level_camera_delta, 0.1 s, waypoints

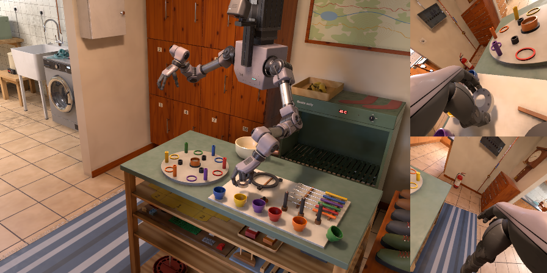R -206 639 2189, 0 100 0, -83 0 -56, 96, tips 15 -12 123, 26 105 124, 5 106 125, -16 106 122, -40 102 103. L 202 865 1428, 0 100 0, 97 0 25, 51, tips 15 -13 124, 23 -79 125, 5 -79 125, -11 -40 59, -27 -38 54. Base. Camera 931, 1 41 91, 100 -3 0

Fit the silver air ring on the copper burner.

R500500500 L446468556501500500485t501482497i499509499m500510498r500499498l500499498 B500500500
